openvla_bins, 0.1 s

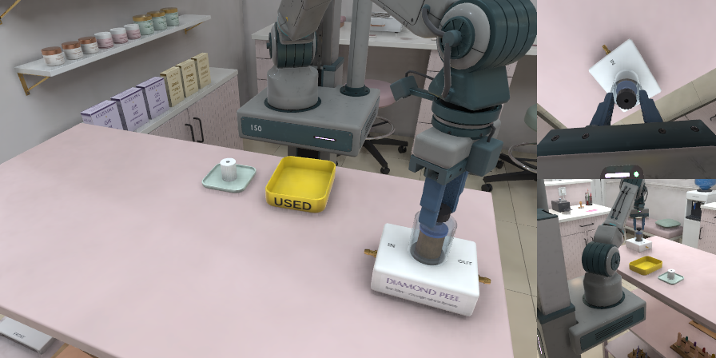R 227 40 500, 4 84 54, 79 -36 51, 39. Base. Camera 445, -4 -84 -54

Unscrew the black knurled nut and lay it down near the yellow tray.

128 128 128 130 163 151 90 128 128 128
